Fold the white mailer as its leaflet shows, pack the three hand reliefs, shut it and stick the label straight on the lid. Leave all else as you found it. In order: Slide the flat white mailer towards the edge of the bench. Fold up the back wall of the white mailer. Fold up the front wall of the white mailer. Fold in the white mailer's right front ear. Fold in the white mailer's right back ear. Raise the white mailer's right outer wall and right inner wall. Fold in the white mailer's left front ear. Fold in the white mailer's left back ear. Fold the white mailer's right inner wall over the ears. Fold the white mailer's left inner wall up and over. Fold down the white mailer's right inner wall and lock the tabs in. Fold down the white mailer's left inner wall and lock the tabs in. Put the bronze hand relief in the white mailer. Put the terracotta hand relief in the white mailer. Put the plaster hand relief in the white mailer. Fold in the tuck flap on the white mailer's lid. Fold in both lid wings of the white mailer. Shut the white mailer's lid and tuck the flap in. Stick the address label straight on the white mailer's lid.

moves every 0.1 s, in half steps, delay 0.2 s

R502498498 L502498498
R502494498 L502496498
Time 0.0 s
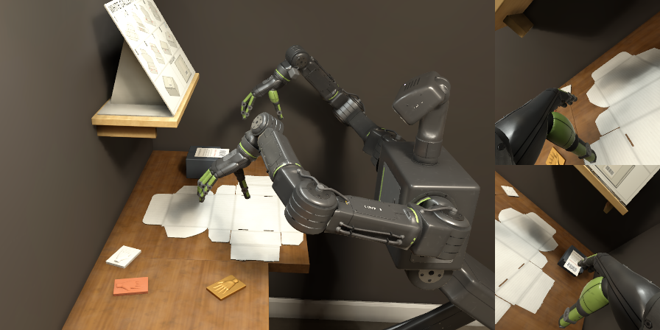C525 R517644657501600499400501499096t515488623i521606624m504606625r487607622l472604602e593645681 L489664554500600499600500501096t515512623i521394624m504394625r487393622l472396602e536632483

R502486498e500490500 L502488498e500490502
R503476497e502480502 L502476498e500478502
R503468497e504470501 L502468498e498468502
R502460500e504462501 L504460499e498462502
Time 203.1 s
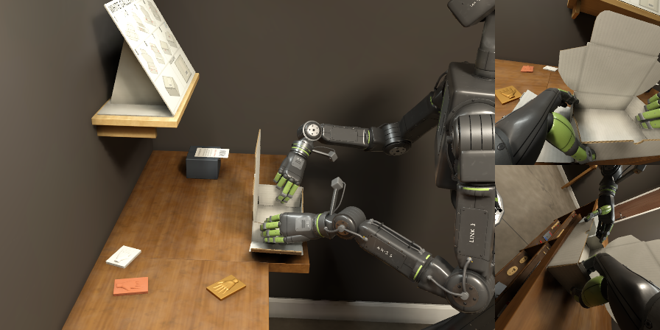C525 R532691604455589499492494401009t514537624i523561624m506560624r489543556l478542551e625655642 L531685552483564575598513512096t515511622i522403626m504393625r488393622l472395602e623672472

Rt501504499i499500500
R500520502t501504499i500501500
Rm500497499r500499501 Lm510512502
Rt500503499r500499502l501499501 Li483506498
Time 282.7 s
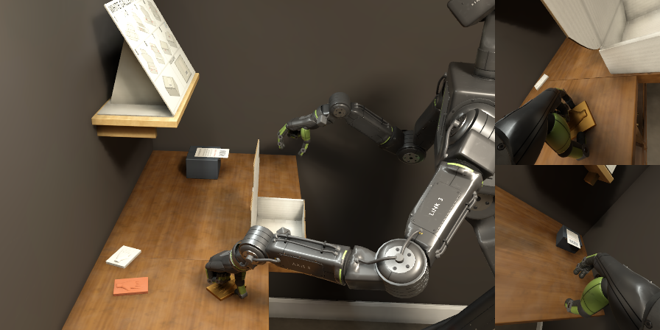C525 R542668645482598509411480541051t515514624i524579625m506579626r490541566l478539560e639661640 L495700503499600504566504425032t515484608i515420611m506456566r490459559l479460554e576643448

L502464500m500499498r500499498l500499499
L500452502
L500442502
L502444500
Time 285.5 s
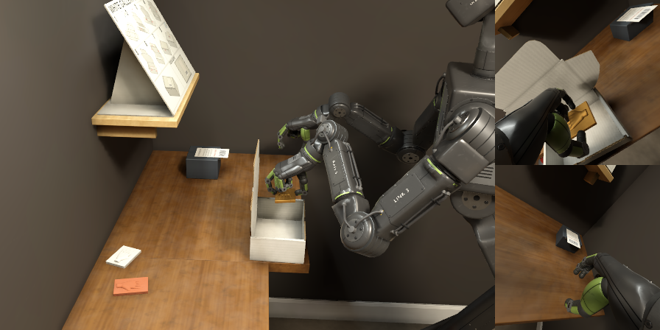C525 R542668646481598508411480541051t515514624i524579625m506579626r490541566l478539560e639661640 L532673571497600500600503491031t516483608i515419612m506455563r489457556l478458551e572659500

L491602498e526520480
L495568497e516512488
L497536497
L497518497
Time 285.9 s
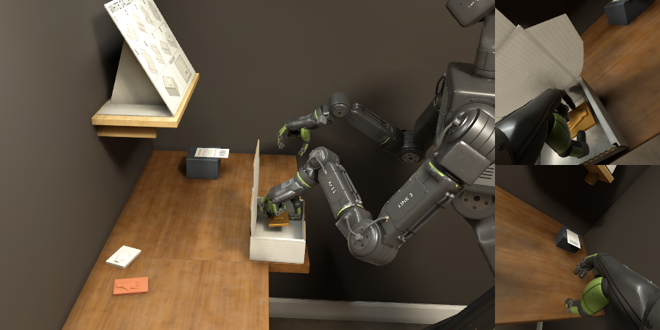C525 R542668645481598509411480541051t515514624i524579625m506579626r490541566l478539560e639661640 L529695572498600501600502490031t516483608i515419612m506455563r489457556l478458551e577663497

hold
hold
hold
L501504496t499489497i502514496
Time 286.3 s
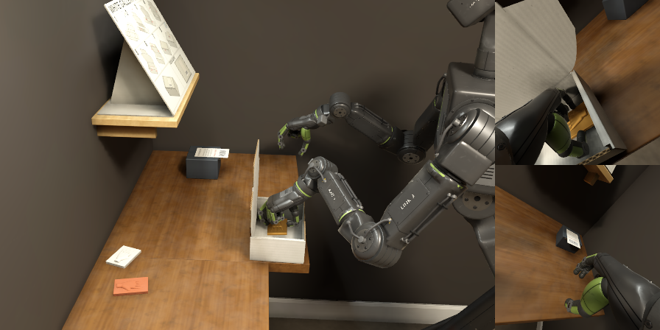C525 R542668645481598509411479541051t515514624i524579625m506579626r490541566l478539560e639661640 L528698572497600501599503490031t516483608i515419612m506455563r489457556l478458551e578663497

L503500495t500497499i501504499
L503498495t500501500i500498502
L503496495t499504502i500498505
L503490495t499506506i500495509m500500501r500500501l500501501
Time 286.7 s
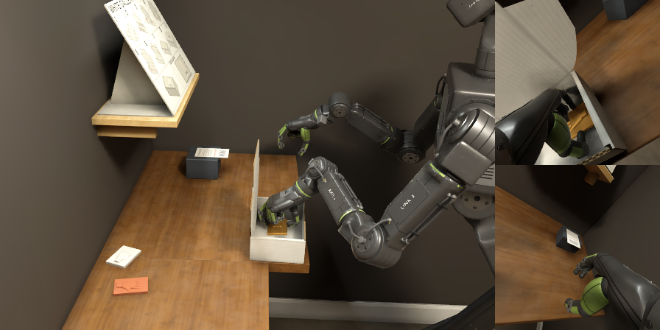C525 R542668645481598508411480541051t515514624i524579625m506579626r490541566l478539560e639661640 L528698572497600501599503490031t516483608i515420612m506455563r489457556l478458551e578663496

L503482497t499510510i500495510m500501505r500502503l500502503
L507454496t500507508i501497508m500500506r501503504l501502505
L510422498t500503504i500499501m500500506r501503504l501501503
L514390497i500501496m500500506r500501506l501502503
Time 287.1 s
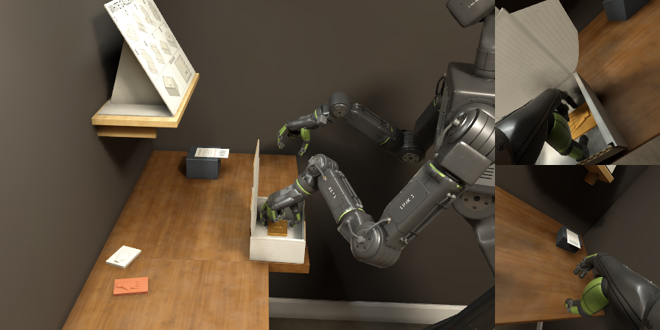C525 R542668645481598508411480541051t515514624i524579625m506579626r490541566l478539560e639661640 L529693572497600501600503490044t515493617i515412623m506456567r490459559l478460554e577662497

L518378496m500501505l501502503e465472526
L513416495
L505472497r500500502
Ll500500501
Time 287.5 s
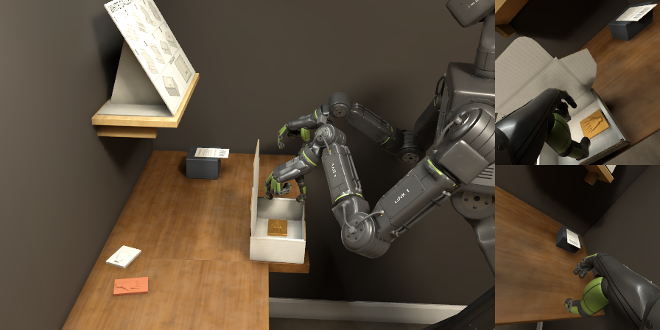C525 R542668645481598508411480541051t515514624i524579625m506579626r490541566l478539560e639661640 L532671571497600501599503490043t515493618i515414620m506456574r490460565l479462558e571658501

hold
Lr500499501l500499501
hold
L501498496
L501498494
hold
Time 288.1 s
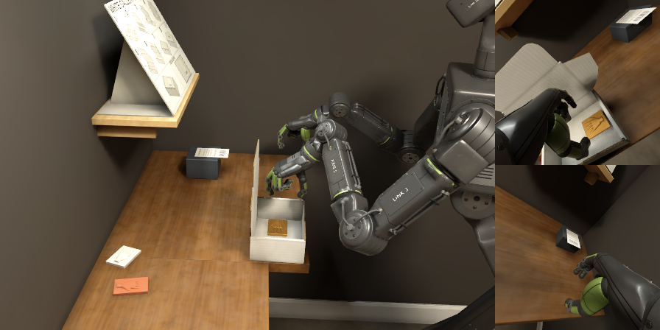C525 R542668645481598508411480541051t515514624i524579625m506579626r490541566l478539560e639661640 L532671571497600501600503490043t515493618i515413619m506456574r490460566l479461559e571658501

hold
hold
L502494442500510500500
L503492387502520500500
L500494367502526502500e514496354
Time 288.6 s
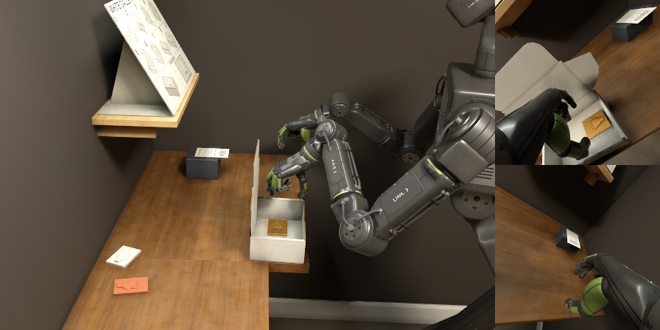C525 R542668645481598508411480541051t515514624i524579625m506579626r490541566l478539560e639661640 L532671570498600501599502489043t515493618i515413619m506456574r490460566l479461559e571658496

L499496371500526502500e520482353
L497496380500524500500e529470359
L495496389500524500500e537456363
L493498391500526500500
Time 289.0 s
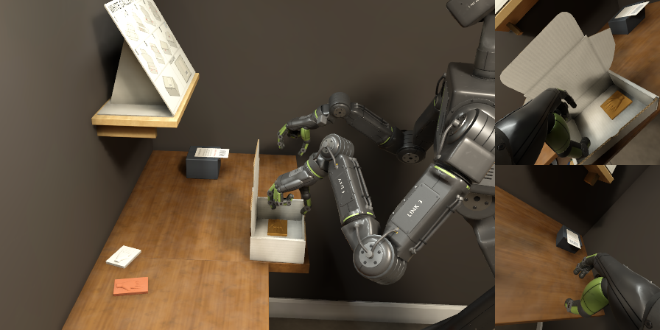C525 R542668645481598509411480541051t515514624i524579625m506579626r490541566l478539560e639661640 L532670541497600502596503471043t515493618i515413619m506456574r490460566l479461559e577655463

L494498393500526500500
L492498395500524500500
L489498400500524500500
L483502408502524500500
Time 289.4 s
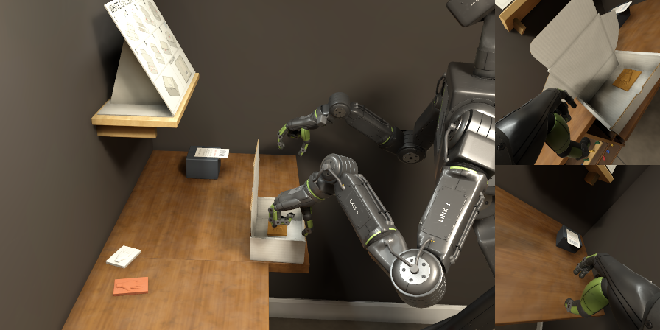C525 R542668645481598508411480541051t515514624i524579625m506579626r490541566l478539560e639661640 L531670518498600502588503453043t515493618i515413619m506456574r490460566l479461559e587639435

L476506413502526500500
L461510420500526500500
L443516424500524502500
L425524426500524502500
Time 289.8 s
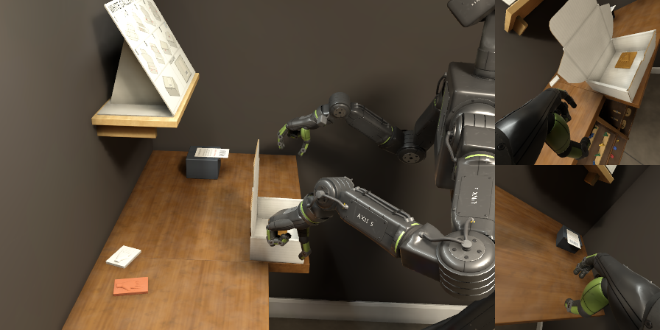C525 R542668645481598509411480541051t515514624i524579625m506579626r490541566l478539560e639661640 L526671497499600503577503436043t515493618i515413619m506456574r490460566l479461559e593617421

L413530428500524502500
L409536436500526500500
L404538443500526500500
L413534457500522502500
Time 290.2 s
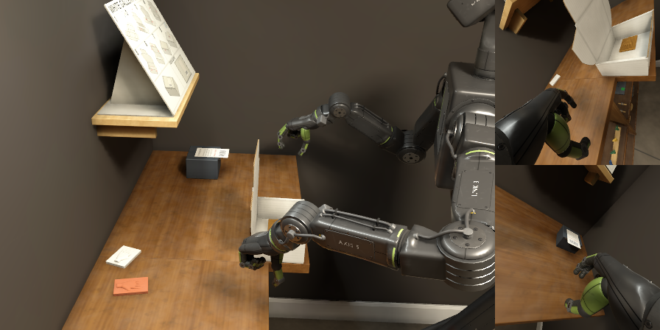C525 R542668645481598509411480541051t515514624i524579625m506579626r490541566l478539560e639661640 L509678480499600504565504424043t515493618i515413619m506456574r490460566l479461559e588625427

L427530466498518502500
L434528469498514500500
L451520480498512500500
L480506492
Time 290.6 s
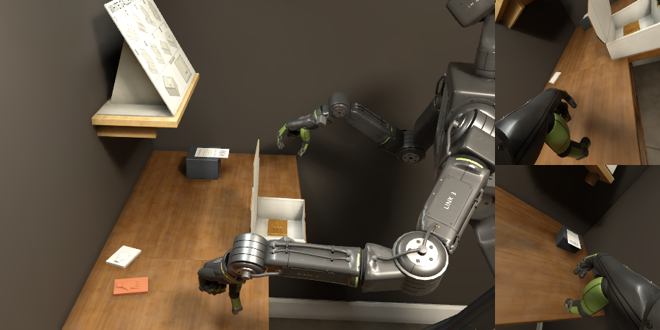C525 R541668645482598509411480541051t515514624i524579625m506579626r490541566l478539560e639661640 L490685471500600505552504415043t515493618i515413619m506456574r490460566l479461559e571633443

hold
hold
L504498499
hold
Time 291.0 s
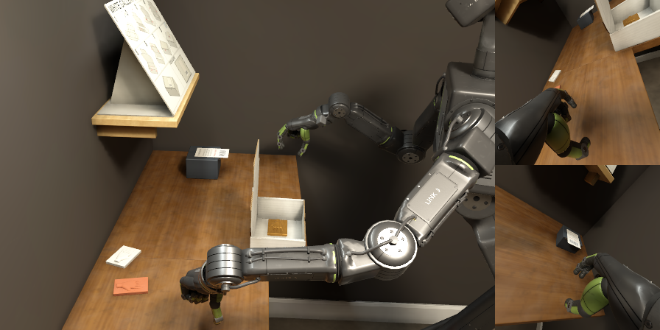C525 R542668645481598509411480541051t515514624i524579625m506579626r490541566l478539560e639661640 L485687469500600504548504413043t515493618i515413619m506456574r490460566l479461559e568633446

hold
L501498504
hold
hold
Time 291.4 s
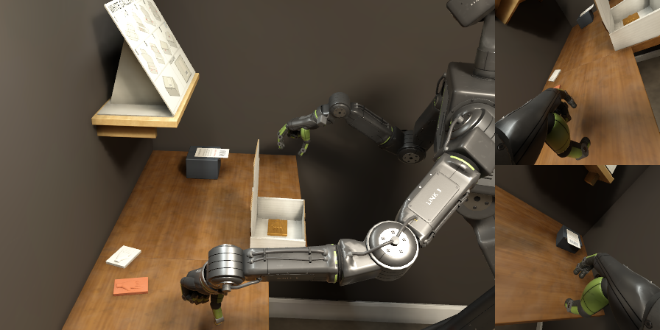C525 R542668645482598509411480541051t515514624i524579625m506579626r490541566l478539560e639661640 L485687469500600504549504413043t515493618i515413619m506456574r490460566l479461559e568633446

L504496501
hold
B500501499
B503507491
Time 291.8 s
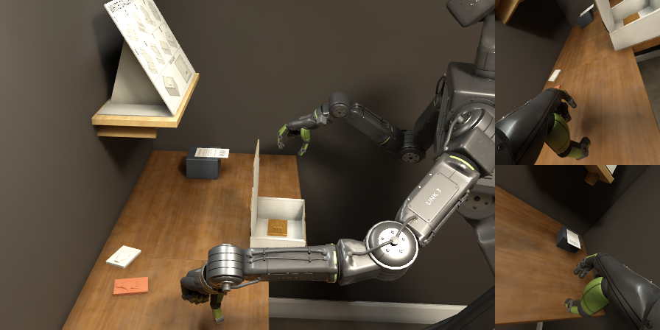C525 R542668645481598509411480541051t515514624i524579625m506579626r490541566l478539560e639661640 L485687469500600504549504413043t515493618i515413619m506456574r490460566l479461559e568633446

B508519476
B513531459
B518541445
B521547438
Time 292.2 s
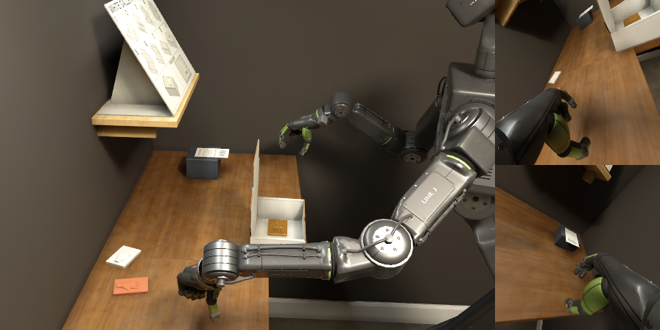C525 R544668647482598509413479546051t515514624i524579625m506579626r490541566l478539560e641661634 L479686474499600504544504410043t515493618i515413619m506456574r490460566l479461559e556633446

B523549435
B521547438
B518540446
B514531458
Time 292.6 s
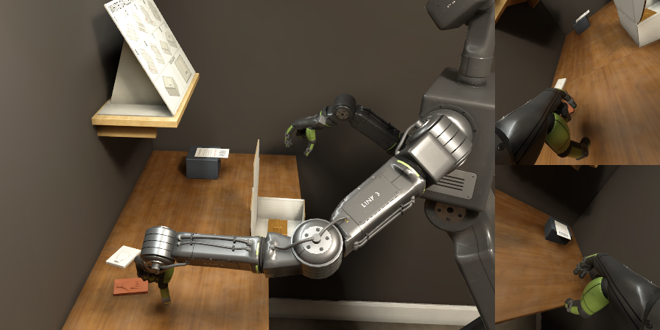C525 R548668647484598513423480561051t515514624i524579625m506579626r490541566l478539560e642661617 L451688489501600504526504404043t515493618i515413619m506456574r490460566l479461559e523633449

R511498504500500502500 B509519473
hold
hold
hold
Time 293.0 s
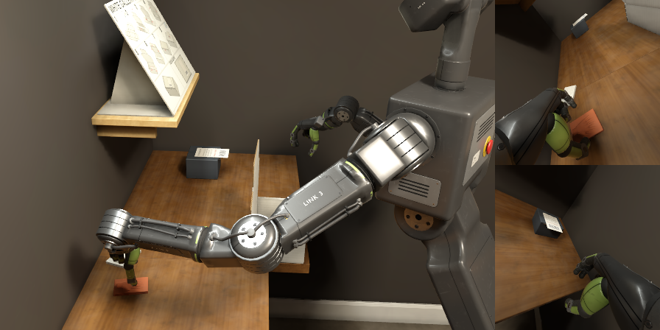C525 R552668647486598515431479569051t515514624i524579625m506579626r490541566l478539560e643661609 L437688502502600504515504401043t515493618i515413619m506456574r490460566l479461559e508633452

hold
hold
hold
hold
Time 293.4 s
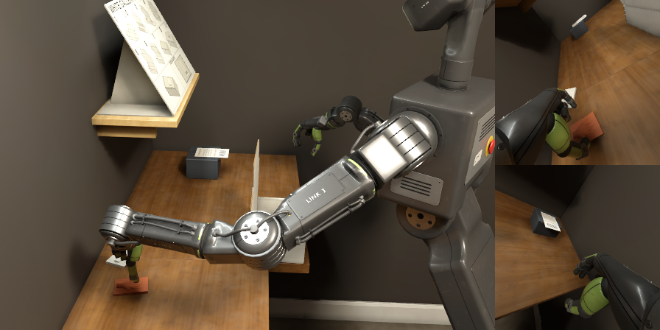C525 R553668648485598515431479569051t515514624i524579625m506579626r490541566l478539560e643661609 L439687502501600504516504401043t515493618i515413619m506456574r490460566l479461559e509633452

hold
L504494501
hold
L502500500
